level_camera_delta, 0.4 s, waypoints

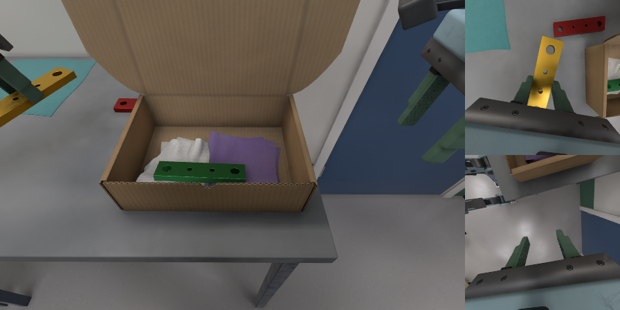R 238 200 203, -1 100 0, 1 0 100, 54. L -340 213 316, 8 97 22, 93 1 -37, 39. Base. Head 0 50. Camera 349, 0 77 64, 100 0 0

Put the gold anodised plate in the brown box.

R500500500 L536496455500547500490 B500500500
